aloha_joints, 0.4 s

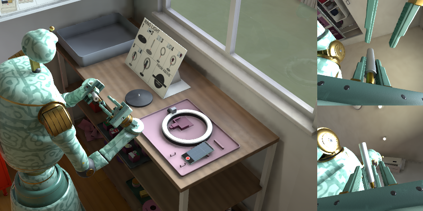R joints 21 4 -7 104 -52 121 -137, 334 -181 1084, -54 21 82, 84 7 53, 42. L joints 32 1 -46 121 -87 48 71, 299 -141 1112, -25 -85 46, 82 7 57, 21. Torso joints 251. Base. Camera -226 -1600 2328, 39 66 -64, 86 -51 0
[0.560, 0.024, -0.800, 2.105, -1.515, 0.844, 1.244, 0.19, 0.368, 0.074, -0.120, 1.823, -0.913, 2.111, -2.390, 0.38, 0.251, 0.000, 0.000, 0.000]

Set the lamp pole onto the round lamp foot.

[0.560, 0.025, -0.793, 2.105, -1.524, 0.849, 1.253, 0.00, 0.352, 0.066, -0.095, 1.810, -0.762, 1.771, -2.145, 0.38, 0.251, 0.000, 0.000, 0.000]
